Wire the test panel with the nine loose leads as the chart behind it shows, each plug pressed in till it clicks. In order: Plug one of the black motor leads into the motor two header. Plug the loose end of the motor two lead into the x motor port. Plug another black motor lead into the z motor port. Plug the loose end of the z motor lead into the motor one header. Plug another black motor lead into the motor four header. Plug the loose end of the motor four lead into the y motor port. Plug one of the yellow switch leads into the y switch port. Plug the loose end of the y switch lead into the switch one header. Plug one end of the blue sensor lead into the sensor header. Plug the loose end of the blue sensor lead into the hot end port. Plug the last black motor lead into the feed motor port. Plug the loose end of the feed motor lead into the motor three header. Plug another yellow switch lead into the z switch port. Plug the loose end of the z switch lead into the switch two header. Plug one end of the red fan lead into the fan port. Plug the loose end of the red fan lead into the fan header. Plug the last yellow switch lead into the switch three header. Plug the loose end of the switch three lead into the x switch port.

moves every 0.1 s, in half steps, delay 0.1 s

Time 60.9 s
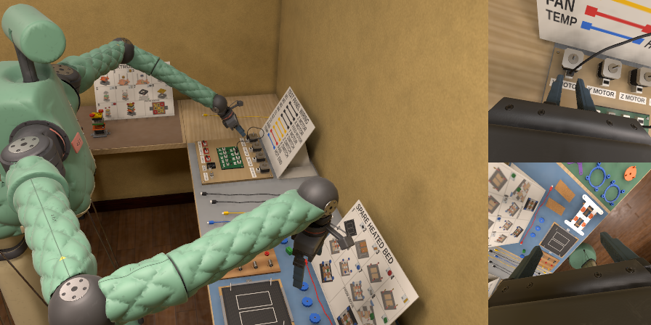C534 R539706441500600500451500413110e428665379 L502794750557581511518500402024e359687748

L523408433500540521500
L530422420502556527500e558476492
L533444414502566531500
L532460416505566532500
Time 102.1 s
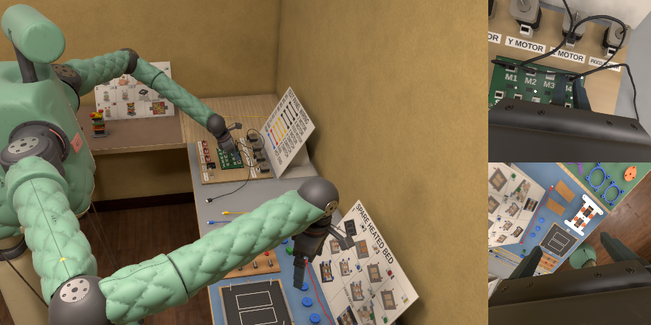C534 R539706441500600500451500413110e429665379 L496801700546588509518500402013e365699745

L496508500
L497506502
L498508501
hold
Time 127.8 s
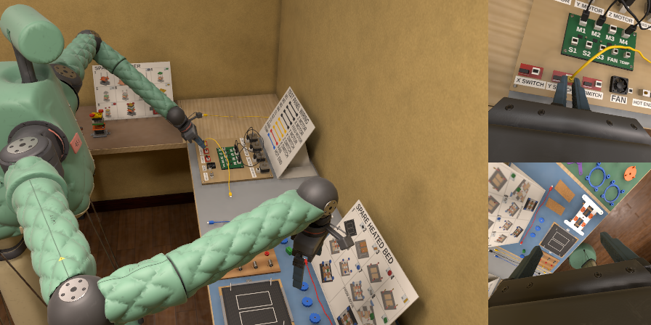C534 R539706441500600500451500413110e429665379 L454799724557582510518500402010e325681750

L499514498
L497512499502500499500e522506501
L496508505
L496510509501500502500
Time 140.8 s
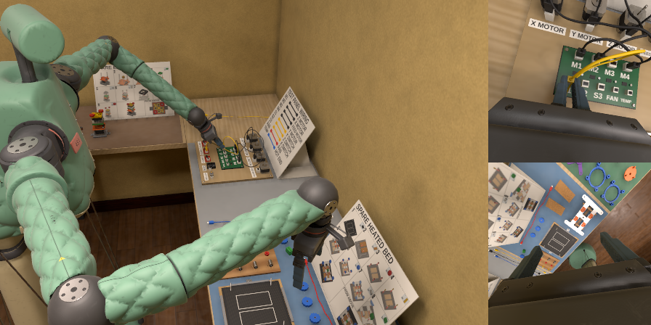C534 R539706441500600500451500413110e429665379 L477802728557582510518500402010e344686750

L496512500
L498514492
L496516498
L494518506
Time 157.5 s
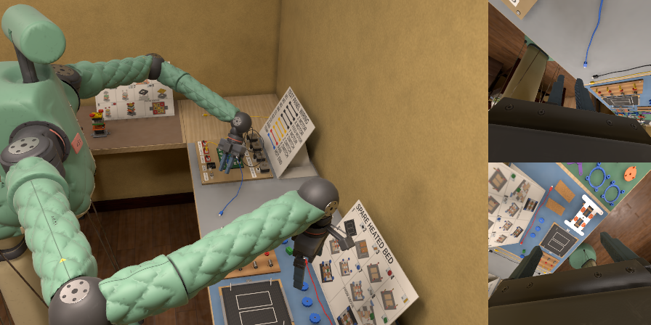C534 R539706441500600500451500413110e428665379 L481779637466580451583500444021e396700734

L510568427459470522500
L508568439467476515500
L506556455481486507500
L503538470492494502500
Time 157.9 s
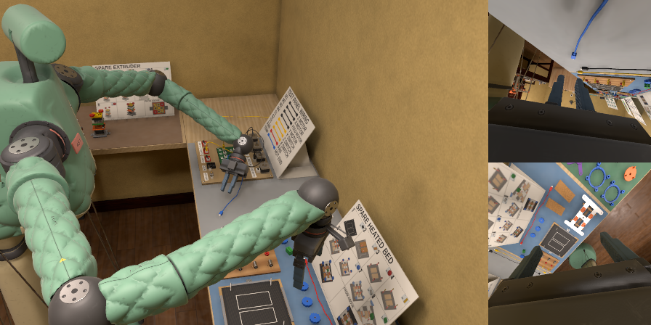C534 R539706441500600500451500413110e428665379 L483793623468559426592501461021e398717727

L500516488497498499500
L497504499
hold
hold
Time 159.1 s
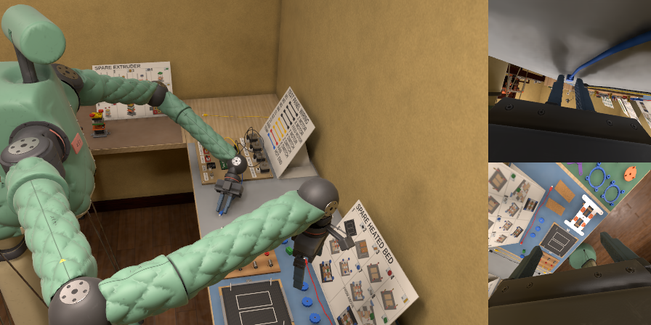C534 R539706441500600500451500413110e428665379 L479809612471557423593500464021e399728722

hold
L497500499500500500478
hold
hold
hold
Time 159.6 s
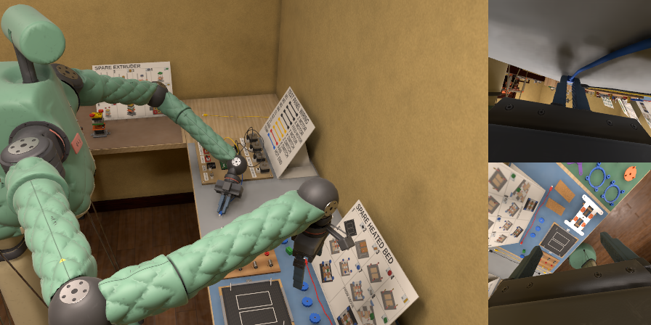C534 R539706441500600500451500413110e428665379 L479809612471557423593500464011e399728721

hold
L498500501
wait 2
L497476506502500499500
L495448512503502498500e507468512
L495418526515510494500
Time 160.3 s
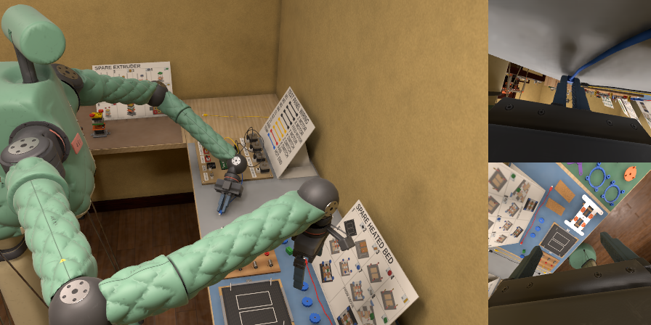C534 R539706441500600500451500413110e428665379 L478806612471558424593500464010e399727722

L493404539528520488500
L491398547539528479500
L489406555545534474500
L488422563546536471500
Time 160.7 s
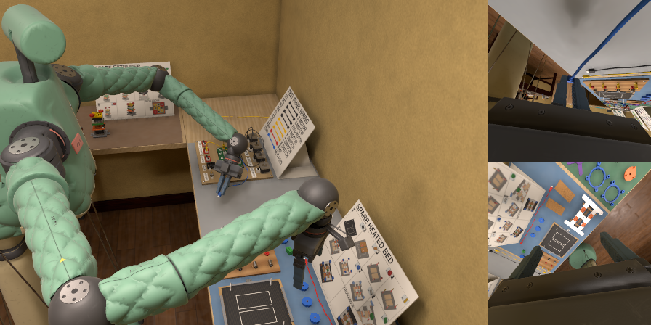C534 R539706441500600500451500413110e428665379 L477788620469576443587499450010e400712728

L486436571546536468500e511422515
L485446576546538464500
L482458580544538460500
L480468581539538456500
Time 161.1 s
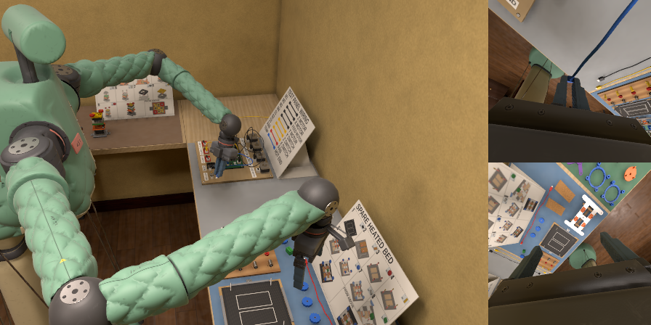C534 R539706441500600500451500413110e428665379 L474775635480596479570499429010e399695733

L478474580536538455500
L477480583534538452500
L476490586531538450500e412482536
L473508588523536449500e391490536
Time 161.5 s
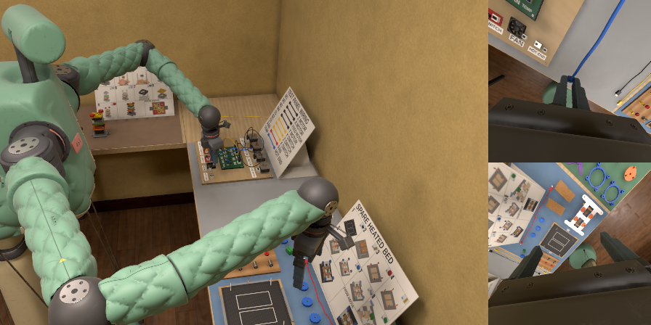C534 R539706441500600500451500413110e428665379 L470771652511599506548500412010e386687741

L471526584519534449500e382498532
L469558569516532451500
L473580548514528457500
L478592529508520470500
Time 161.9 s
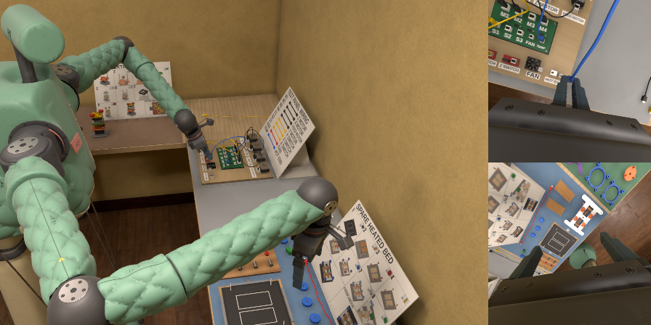C534 R539706441500600500451500413110e428665379 L464779667547588512525500403010e361686748

L487590517504512484500
L495574508e518526494
L498550501499500498500
L498524501
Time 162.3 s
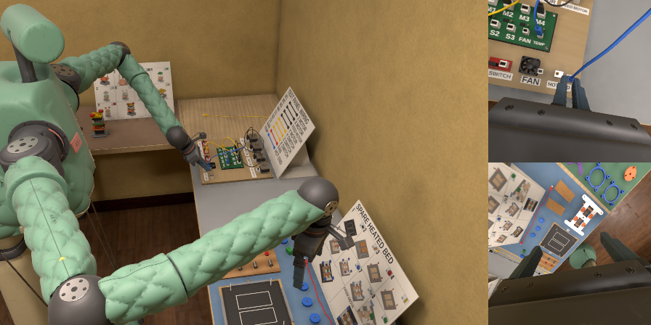C534 R539706441500600500451500413110e429665379 L463796670557582511518501402010e355692748

L496508500
hold
hold
hold
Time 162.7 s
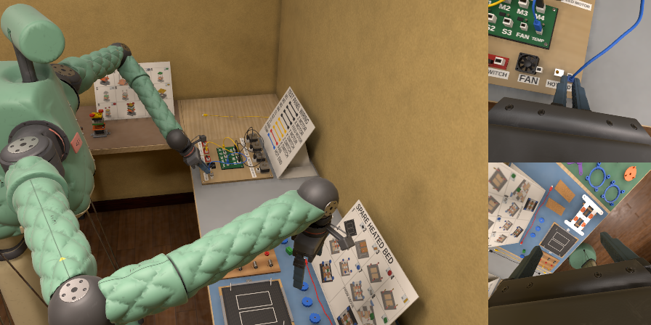C534 R539706441500600500451500413110e429665379 L462798670557582510518500402010e356694747

hold
L500498500
L500498500
hold
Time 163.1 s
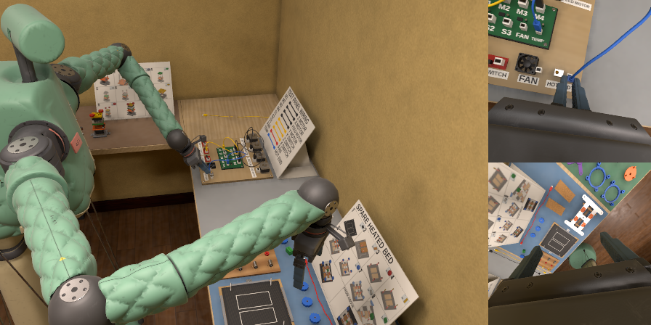C534 R539706441500600500451500413110e429665379 L462798670557582510518500402010e356694747

hold
hold
hold
L508504502
L516510504
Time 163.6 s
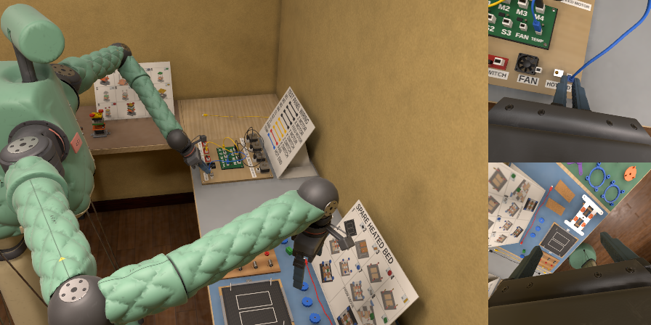C534 R539706441500600500451500413110e429665379 L462798670557582510518500402010e357694747

L513514502
L503514501
L498514501
L498512504
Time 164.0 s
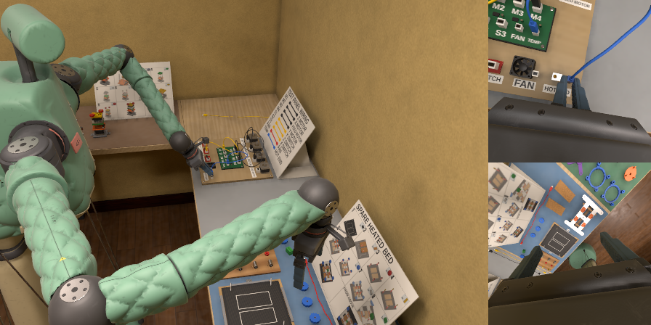C534 R539706441500600500451500413110e429665379 L465801670557582510518500402010e359695747

L497510506
L496512509
L497512499
L498512492501500502500
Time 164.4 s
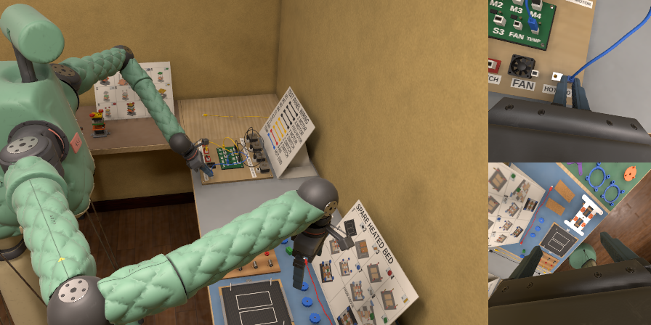C534 R539706440500600500451500413110e429665379 L465803670558581510518499402010e359696746

L496512498
L494512506
L494514506
L494518501
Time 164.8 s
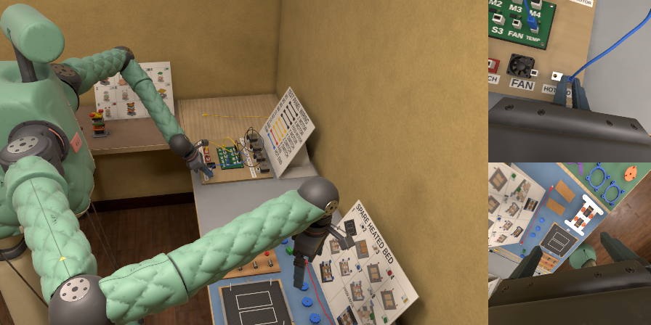C534 R539706441500600500451500413110e429665379 L465804670558581510517500402010e359697746

hold
L496516500
L497508499e520498498
L498498501
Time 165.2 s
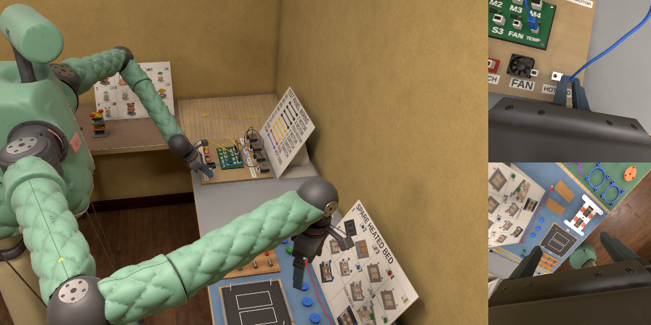C534 R539706440500600500451500413110e429665379 L465804670559580511518500402010e359697746

L498496501
hold
hold
hold
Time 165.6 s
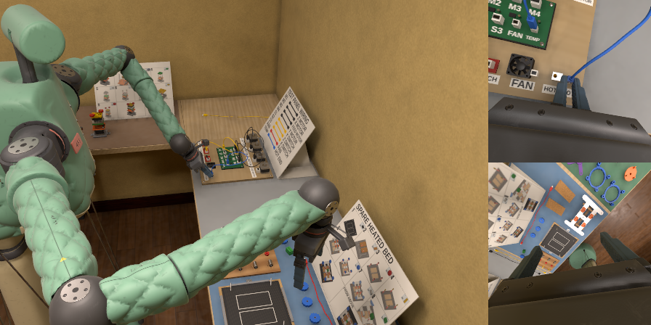C534 R539706441500600500451500413110e429665379 L465804670557582510518500402010e360696746

hold
L497496499500500500511
hold
hold
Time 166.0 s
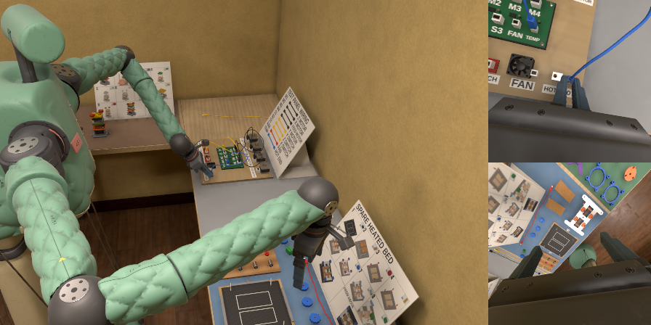C534 R539706441500600500451500413110e429665379 L465804670557582510518500402010e360696746

hold
L491496501
L478490499
L473470497
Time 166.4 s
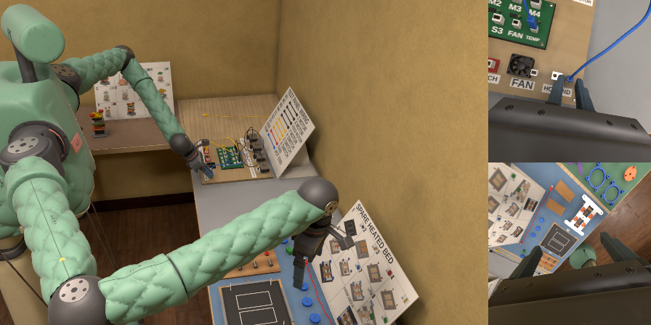C534 R539706441500600500451500413110e429665379 L465803670557582510518500402021e360696746

L476440498
L495412491499506503500
L522400478498516508500e509462504
L549402464500532516500e542456501
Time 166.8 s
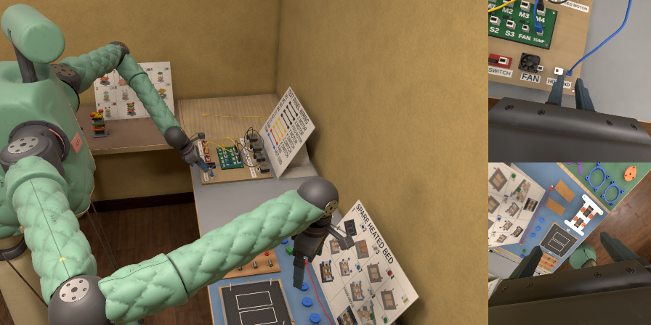C534 R539706441500600500451500413110e428665379 L461792669556582509516500401021e354691748

L564414455502546522500
L571436451503554528504
L575452449504560530500
L575468449508564530500
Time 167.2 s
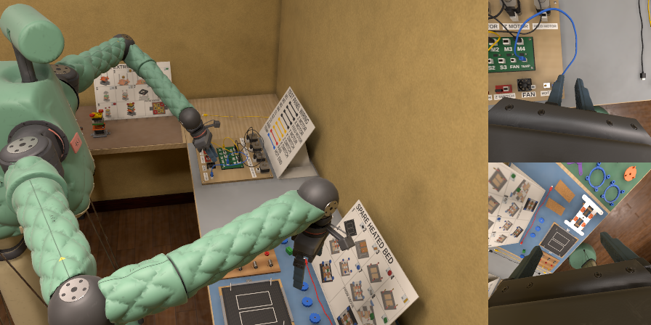C534 R539706441500600500451500413110e429665379 L474775660543590495486501401021e365683747

L572480453513566530500
L569490455515566530500e649474442
L566496459519564528500
L568496462523566524500
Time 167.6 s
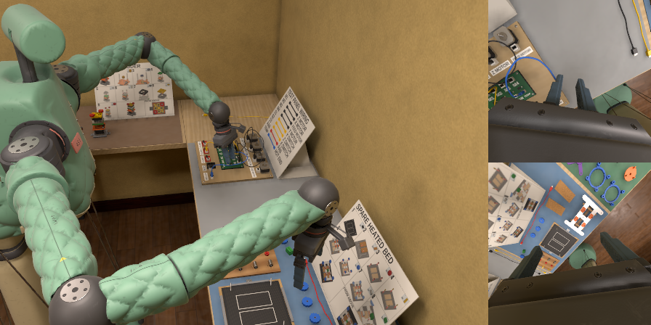C534 R539706441500600500451500413110e428665379 L490771650518598488442500418025e391677739

L568500465526566520500
Re515498510 L569500467529566518500e630484410
L570498468531568514500e628480402
L572496472533566509500e613482404
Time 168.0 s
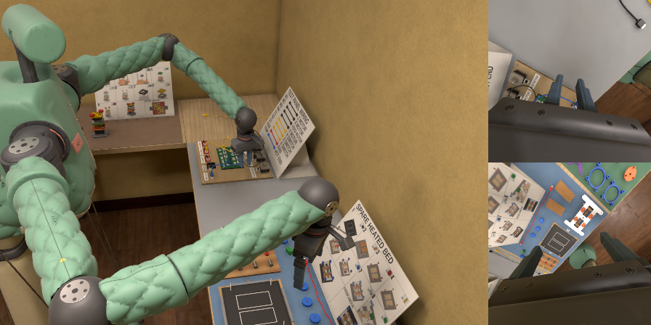C534 R539706441500600500451500413110e428664379 L505771642499600502411500455025e418673724

L573498471534568506500e601486404
L573500471533566501500e593484401
L575502470535566496500
L581506469534568491500
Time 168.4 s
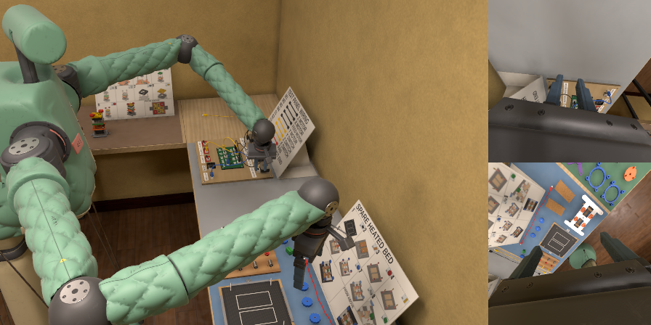C534 R539706440500600500451500413110e428664379 L521771636500596526400500502025e438668706

L583510467533568490500
L583516467530566485500e556502418
L586522461528568481500e551508421
L586526461526566478500e541514432
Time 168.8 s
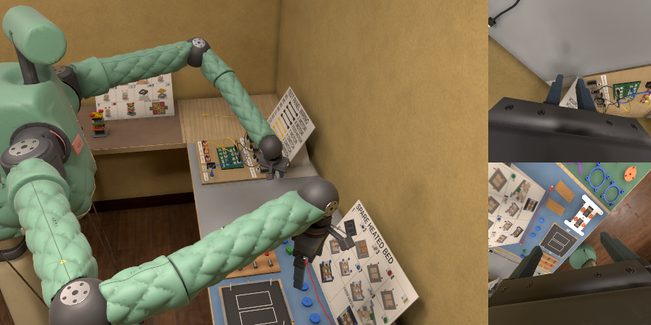C534 R539706440500600500451500413110e428664379 L539774628524587543413500549025e451665689

L589536457524566474500e535526438
Re517506509 L588542456519564473500e524560458
L587548451514564473500e515584470
L582556454510558473500e512588470
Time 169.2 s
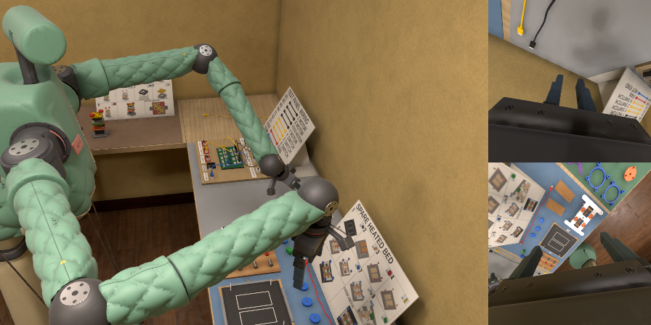C534 R539706440500600500451500413110e428665379 L558781619557573539445499583025e457669679

L578560454508552474500e518584455
L566554459504538479500e516572451
L552544467502524487500e512570453
L531526482499512494500e507562468
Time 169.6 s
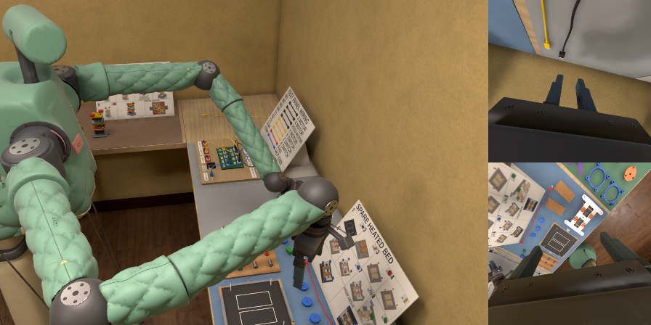C534 R539706441500600500451500413110e428665379 L575793610578559519477499597025e460683672

L510514494498504497500e502544480
L498502501
hold
hold
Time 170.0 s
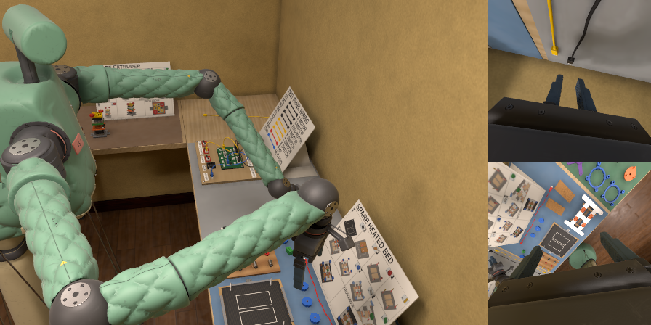C534 R539706441500600500451500413110e428665379 L580796607581557515482499598025e460690670

hold
hold
L497498502
hold
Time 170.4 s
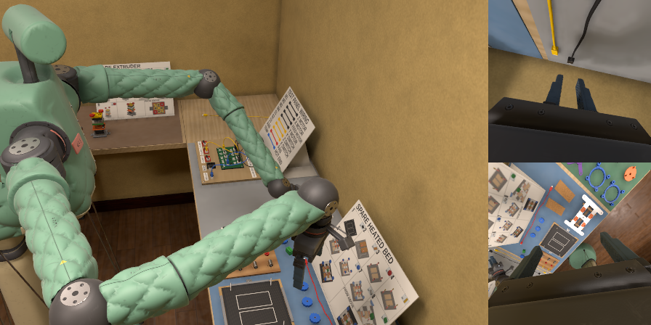C534 R539706440500600500451500413110e428665379 L580797607581557515482500598025e460690670

hold
L497496502
hold
L501498502
L514510504
L531524505500502500500
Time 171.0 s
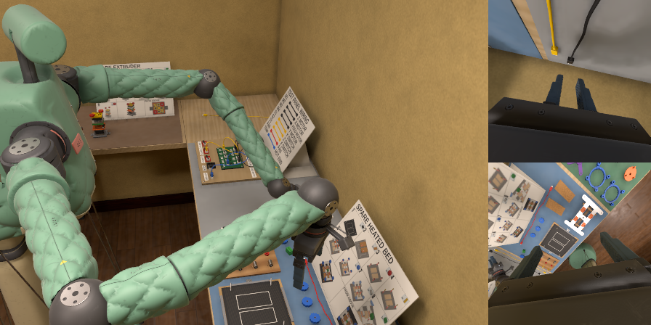C534 R539706441500600500451500413110e428665379 L580797607581557515482500598025e460690670

L541540506
L540546509
L529542506
L516532504
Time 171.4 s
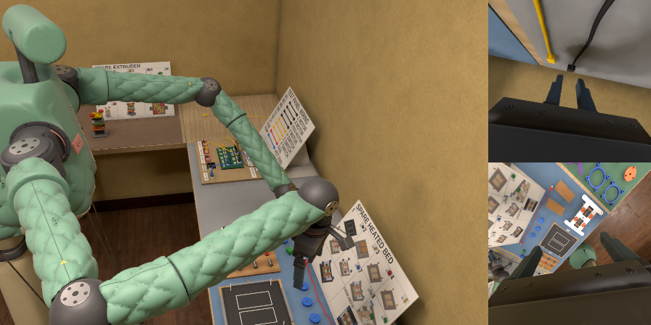C534 R539706440500600500451500413110e428665379 L588804608581557514483500599025e461697663

L504514502
L497502502
hold
hold
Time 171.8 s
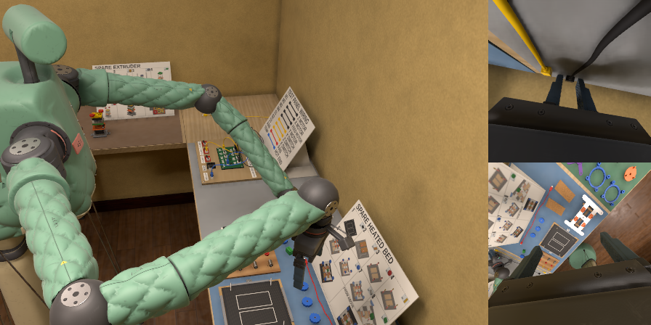C534 R539706441500600500451500413110e428665379 L590809609581557514483500599025e461701660

L498498501500500500474
hold
hold
hold
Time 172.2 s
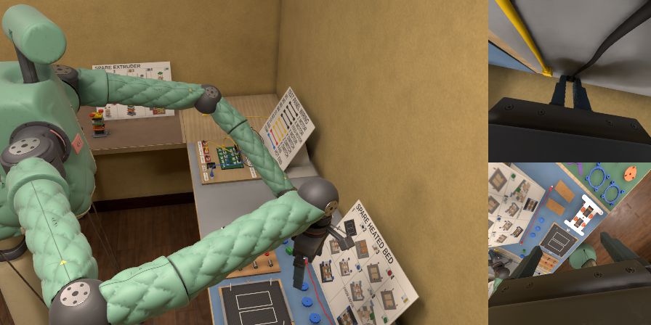C534 R539706440500600500451500413110e428665379 L590809608581557514483500599014e461702660

hold
hold
L484474509
L468448517499494503500
L448428526495476512500e504440523
